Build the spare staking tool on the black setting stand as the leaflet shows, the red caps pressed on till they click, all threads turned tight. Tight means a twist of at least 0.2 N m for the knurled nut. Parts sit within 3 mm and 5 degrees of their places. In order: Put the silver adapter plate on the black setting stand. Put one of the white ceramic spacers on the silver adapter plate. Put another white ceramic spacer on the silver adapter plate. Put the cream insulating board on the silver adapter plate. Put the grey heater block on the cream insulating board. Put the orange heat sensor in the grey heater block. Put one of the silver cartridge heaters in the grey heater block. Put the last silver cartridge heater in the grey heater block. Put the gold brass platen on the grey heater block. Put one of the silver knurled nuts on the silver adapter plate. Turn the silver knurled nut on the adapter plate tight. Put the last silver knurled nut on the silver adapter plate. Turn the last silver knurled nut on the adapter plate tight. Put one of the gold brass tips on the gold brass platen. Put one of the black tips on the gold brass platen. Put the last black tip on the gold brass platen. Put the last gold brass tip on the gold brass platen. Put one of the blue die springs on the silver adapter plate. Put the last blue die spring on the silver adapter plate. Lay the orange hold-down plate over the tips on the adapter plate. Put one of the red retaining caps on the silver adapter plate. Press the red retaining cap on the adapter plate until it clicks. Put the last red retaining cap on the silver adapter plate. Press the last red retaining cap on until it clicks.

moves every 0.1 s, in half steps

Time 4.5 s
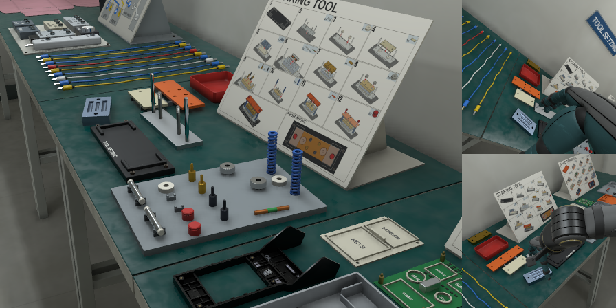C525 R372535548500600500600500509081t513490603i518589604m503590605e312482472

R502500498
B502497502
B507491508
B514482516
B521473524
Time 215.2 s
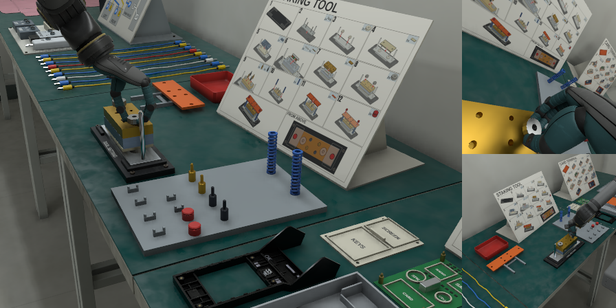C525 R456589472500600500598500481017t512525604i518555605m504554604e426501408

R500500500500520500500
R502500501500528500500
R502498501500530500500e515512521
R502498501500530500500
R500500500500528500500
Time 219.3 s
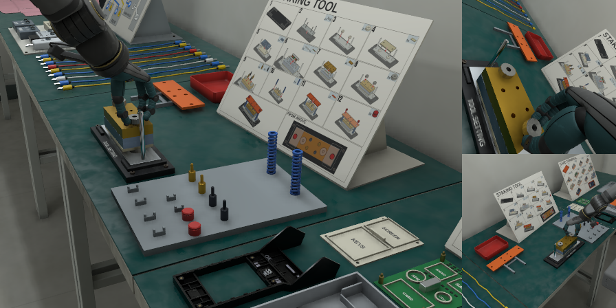C525 R456589472501600500561500579023t513522604i518557605m504559605e413492397

Rt500497500m500495500
Rt500503499i500497499m500499499
Rt501510498i499492498m500498499
Rt501512497i499492498m500497498
R500500500500502500500
R500500500499514502500t501513497i500491498m500496499
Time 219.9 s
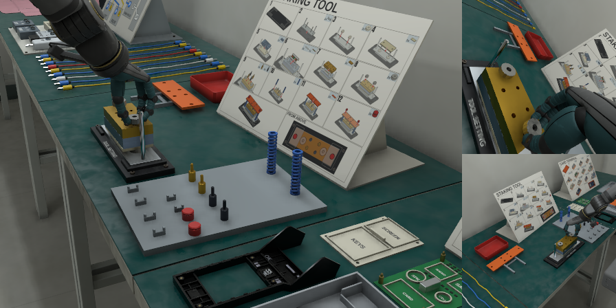C525 R456589472501600500561500579019t513524604i518556605m504556604e413492397

R502500501499526502500t501515495i499489497m500495498
R502500501500538500500t501516495
R502500501501542498500t502517495i499488497m500493498
R502498501501544498500
R502498499500542500500t504516495m500495499
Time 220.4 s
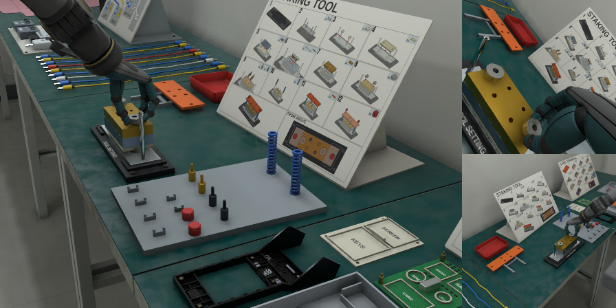C525 R456589472500600500580500560017t510525604i518555605m503553604e415498393

R502498501500542500500
R502498501500540500500
R501500502500528500500t506519494i499487496
R502500501500516500500t508521492i499486495m500495498
Rt509524491i498485494
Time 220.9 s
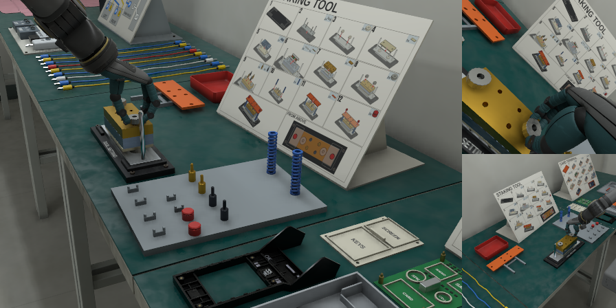C525 R456589472500600500591500541016t509525604i519554605m503553604e418500394

hold
hold
Rt510524490
R500498500500506500500
R500500500500516500500
R502500501500526500500
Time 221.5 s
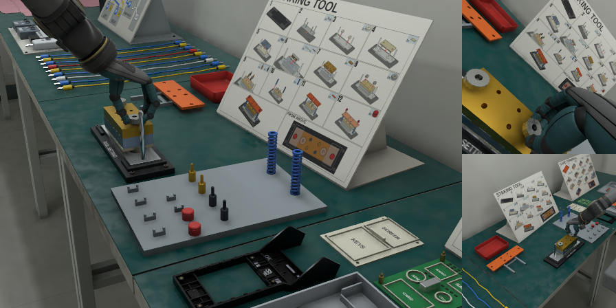C525 R456589472500600500593500536016t509526604i517555605m503553604e418500395

R502500501498530499500
R501498502498532499500t512523491
R501498502500534500500
R499500502500528500500
R499500502500518500500
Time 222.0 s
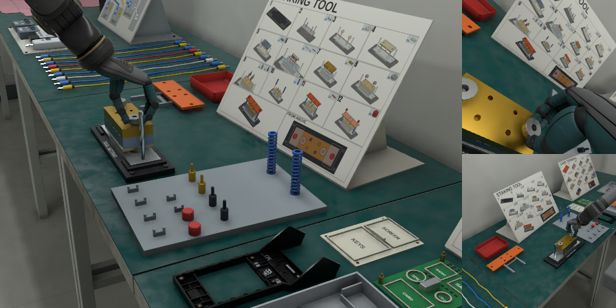C525 R456589472500600500599500516015t507526603i518555605m503553604e422501399

Rt514524490i499484494
hold
R500500500500500500500
Rt516524490
hold
hold
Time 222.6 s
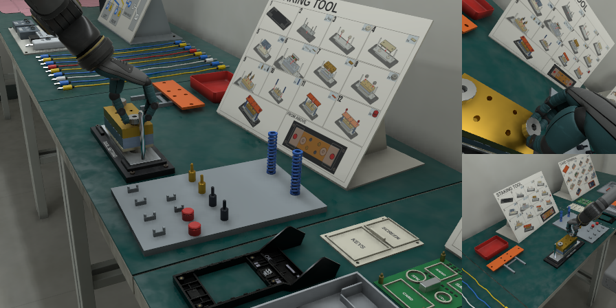C525 R456589472501600500599499515015t508526603i518555605m503552604e422501399

hold
R501500502500516500500
R501500502500528500500
R501500502500526500500t516524489m500497499
hold
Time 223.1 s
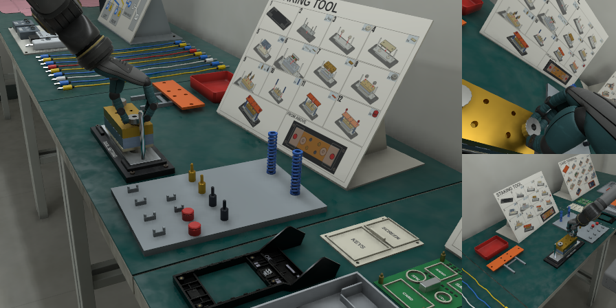C525 R456589472501600500600499505015t508526603i518555605m503552604e423501402

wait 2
Rt513522491m501498499
R502498509
Rt507511497i500491498
R502496509t500501500i501500500m499501501
Rt500499500i500501500m499502501
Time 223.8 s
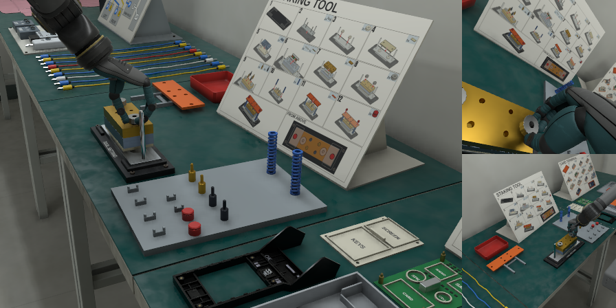C525 R456589471501600499600499502014t511526604i517556605m504548603e424501402

Ri500502500m499503501
Rt502499499i499502500m500503500
Rt503499500i500503500m500504500
Rt503493500i500507500m500511501
Rt504492501i501505500m501513501
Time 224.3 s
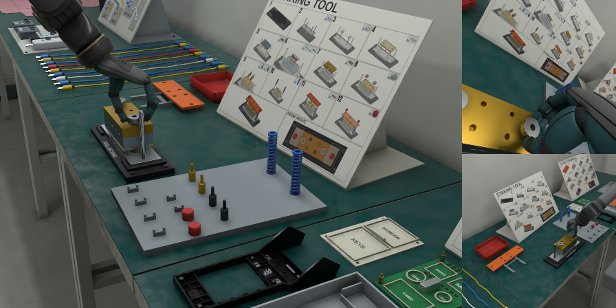C525 R456588472501600500600499502024t511521604i517560605m503555604e424501402

Rt503492500i501502500m501508501
Rt501497501
hold
hold
R501498498t499501500
hold
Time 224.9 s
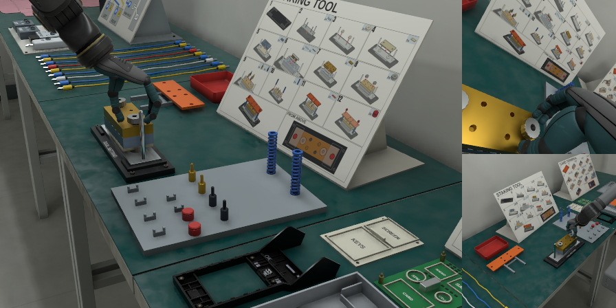C525 R456588472501600500600499502035t513515605i518563605m504563605e424501402

hold
hold
R500500500500464500500
R500500500500426500500
R501500498500398500500
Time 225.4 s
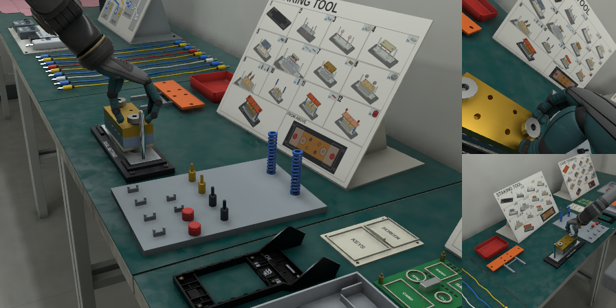C525 R456588472500600499597500526034t513516605i518563605m504563605e421500399

R501500498500392500500
R501500498500408500500
R502498499502428501500e472474496
R502498501502444501500
R500498500502450501500
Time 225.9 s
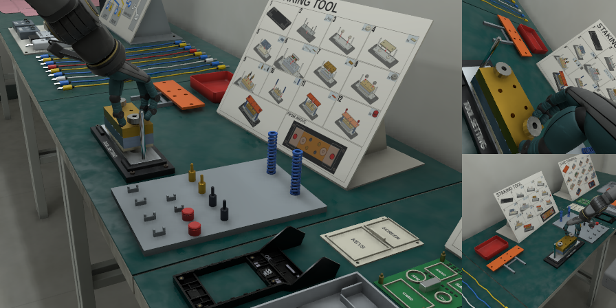C525 R456589472500600499569500573034t513516605i518563605m504563605e413495394

R502498501502456501500e492468529
R504496501502470499500
hold
hold
hold
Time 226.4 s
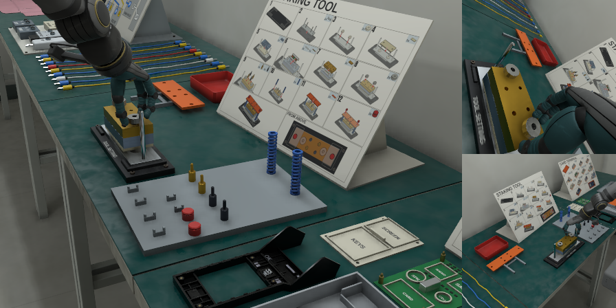C525 R456588472501600501552499585034t513516605i518563605m504563605e412491397

hold
hold
R499502502
R501504504t500503500i500497500m500498501
Rt500509500i500492500m500492501
Rt500504500i500496500m500497500
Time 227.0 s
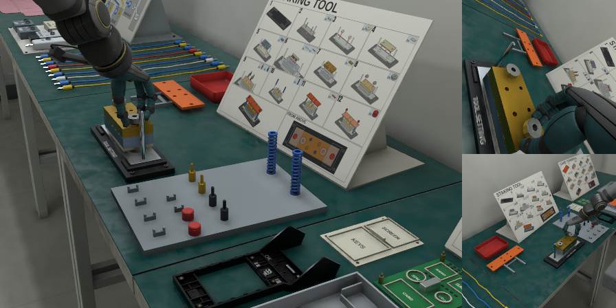C525 R456589473500600500553499585026t513520605i518558605m504559606e413491398

Rt501508498i500495499m500498499
Rt500502500i500498500m500497500
Rt500499500i500495500m500495500
Ri500501500
Rt500505499i500497499m500499499
Rt501515496i499491497m500497498
Rt502519495i499488497m500496498
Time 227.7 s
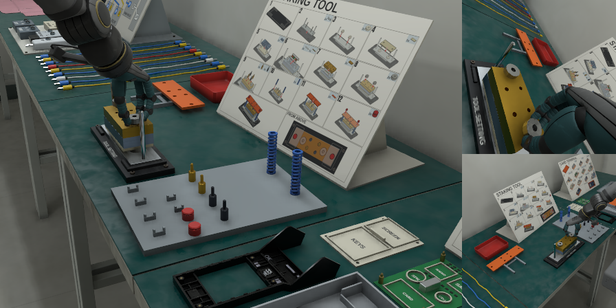C525 R456589473500600500552499585020t513523604i518556605m504555605e413491398

R500500500500504500500t502517495i499489497m500495498
R500500500498514499500i499488496m500495498e496496505
R500500500498526499500
R500500500500538500500
R502500499500542500500t502518494i500488496m500494498
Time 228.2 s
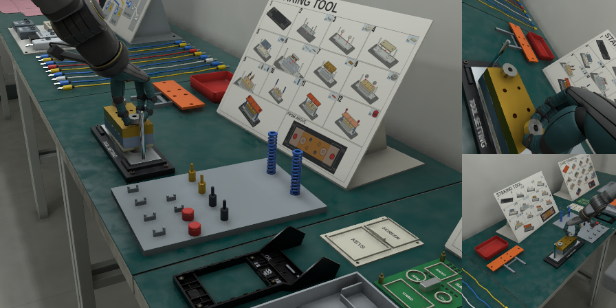C525 R456589473500600499562500578018t512524604i517555605m503555605e413492397

R502498499500544500500t503520493i500486495m500492497
R503498497500544500500t503522492i499485495
R503498497501544498500t504523492m501491497
R503498497501542498500t505523491
R503498497501530498500t507523491
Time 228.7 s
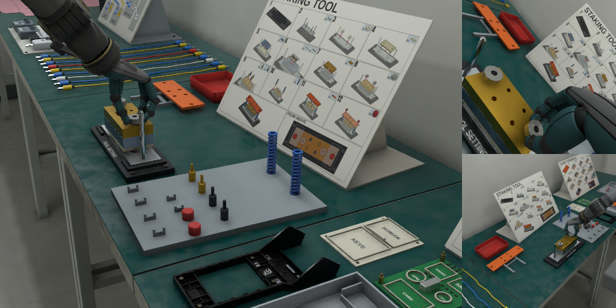C525 R456589473501600500583499556017t509525604i518553605m504556605e416498394

hold
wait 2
Rt509523491m500489496
hold
R503500497499510502500
R503500497499524502500
